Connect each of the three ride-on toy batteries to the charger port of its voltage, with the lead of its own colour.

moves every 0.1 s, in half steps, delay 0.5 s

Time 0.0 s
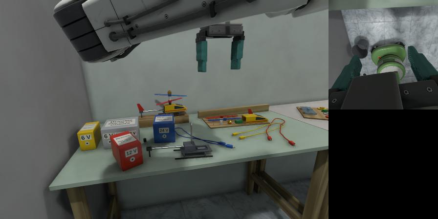C515 R536504359500600500596500528094e471481322

hold
B501499501
B504497504
B509494508
B514491512
B518489515
B522486519
R500500500 B525484522
B528482525
B532480528
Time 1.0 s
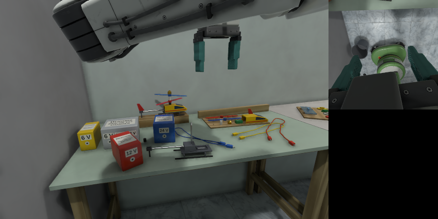C515 R534504362500600500595500530094e471481323

B535478530
B536477532
B538476534
B539475534
B539475534
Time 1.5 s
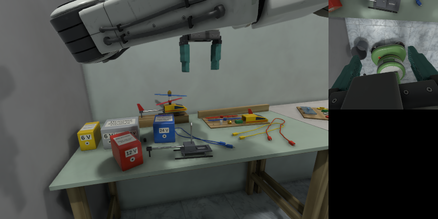C515 R525504373500600500593500538094e465481329

B540475535
B539476535
B538476533
B536477531
B535478530
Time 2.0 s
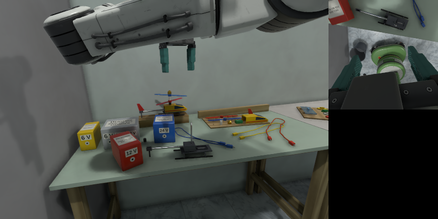C515 R509504390500600500587500549094e456481338

B532480528
B529482526
B525483523
B522485519
B518488515
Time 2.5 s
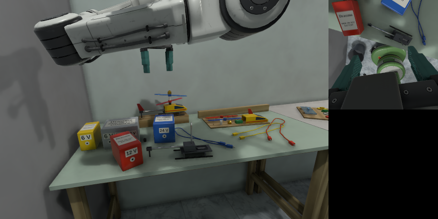C515 R492504404500600500580500560094e445481346

B514492512
B509494509
B505497505
hold
hold
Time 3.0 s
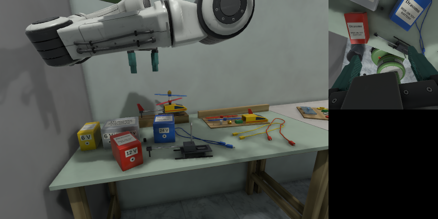C515 R479504412500600500574500567094e437481350

hold
hold
hold
R496508500500502500460
R487520500500506500460
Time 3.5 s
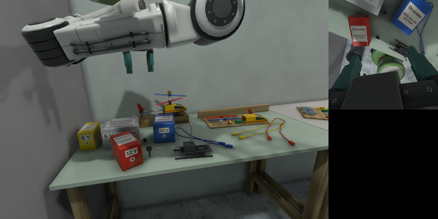C515 R475504413500600500573500569094e434481351

R474540498500512500460e503504465
R463558497500518500500e503502447
R454572498500524500500e504502441
R446582499500526500460e506506442
R443586497502526501460e508504450
R444586495502526501460e510518460
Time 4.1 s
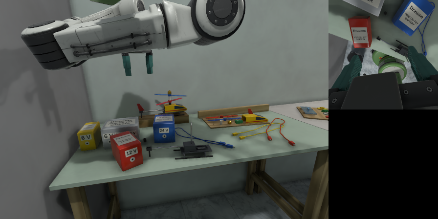C515 R473507413500600500575500566094e434483350

R446584496500528500460e510532469
R445586498500528500460e511538479
R445586498502526501460e513542480
R446584496502526501467e512536481
R450578496500524500500
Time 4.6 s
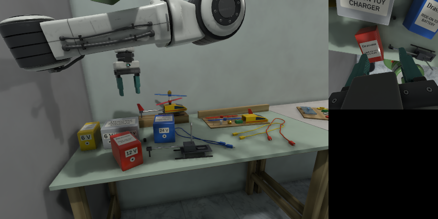C515 R459528413500600500588500548055e436484336

R458566498499522502500
R470546498501516503500
R482526500502508501500
R491512500
hold
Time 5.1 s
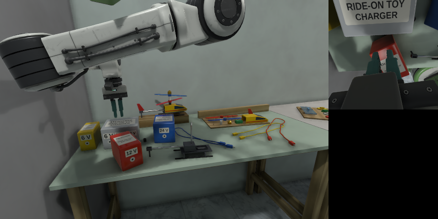C515 R445551412501600500597499525010e439494330

hold
hold
hold
hold
R502498501
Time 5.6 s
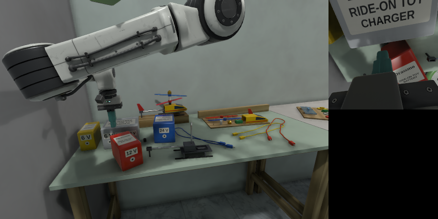C515 R439561412500600500599500516000e440498329

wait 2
R500498500
hold
R500500500500502500500
R503510499
R505522498500502500500
R505534498500502500500
R503542499
R502546501e505518503
R501542498
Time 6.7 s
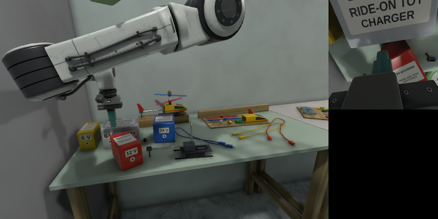C515 R439560412500600500599500515000e440498329

R502528492
R502514483
R505504478
R506502476
R506500476
